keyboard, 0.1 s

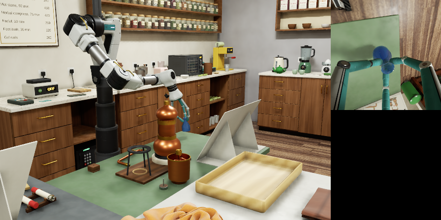R 115 465 1958, 35 93 8, 91 -36 22, 19, tips 0 -15 198, 14 8 199, -14 8 199. Base. Camera 1292, 0 20 98, 100 1 0

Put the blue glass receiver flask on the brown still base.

> x15 thumb 0 2 -1 index -1 -1 -1 middle 1 -1 -1
